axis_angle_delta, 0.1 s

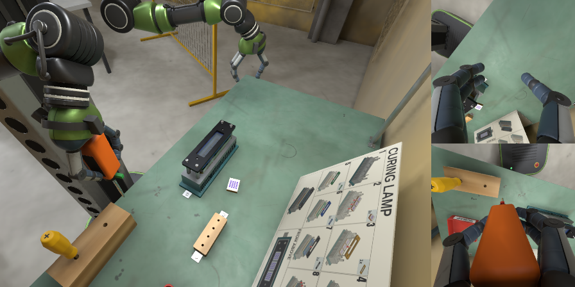R 266 -250 256, 4 1 -100, 1 100 2, 36, tips 0 -26 144, 12 27 146, -12 27 146. L 512 262 191, -2 -1 -100, 93 37 -2, 63, tips 0 41 145, 12 -39 146, -12 -39 146. Base. Camera 543 -471 622, -13 66 -74, 98 20 1

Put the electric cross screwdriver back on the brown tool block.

right position: -3.2 -5.0 -1.2; rotation: 0.00 0.00 -1.00 14.5; gripper: 2.1; thumb: 0.0 2.3 -0.8; index: 0.0 -1.8 -0.5; middle: 0.0 -1.8 -0.5
left position: 0.0 0.0 0.0; rotation: 0.69 -0.72 0.01 0.1; gripper: 6.3; thumb: 0.0 0.0 0.0; index: 0.0 0.0 0.0; middle: 0.0 0.0 0.0
base: 0.0 0.0 0.0
